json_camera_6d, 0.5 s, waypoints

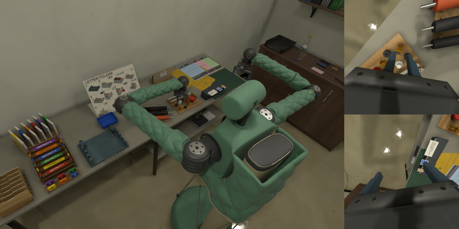R 530 -285 1643, -9 69 72, -92 -33 21, 110. L 63 -99 1709, -9 69 72, -96 -24 12, 29. Base. Camera 2052, 9 -68 -72
{"right": {"position": [0.530, -0.285, 1.643], "rotation": [-0.381, 0.644, -0.663, -0.920, -0.333, 0.205], "gripper": 0.110}, "left": {"position": [0.063, -0.099, 1.709], "rotation": [-0.254, 0.683, -0.685, -0.963, -0.243, 0.116], "gripper": 0.029}, "base": [0.000, 0.000, 0.000]}

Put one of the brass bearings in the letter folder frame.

{"right": {"position": [0.530, -0.285, 1.642], "rotation": [-0.379, 0.645, -0.664, -0.921, -0.333, 0.203], "gripper": 0.110}, "left": {"position": [0.066, -0.081, 1.730], "rotation": [-0.272, 0.680, -0.681, -0.958, -0.260, 0.123], "gripper": 0.029}, "base": [0.000, 0.000, 0.000]}
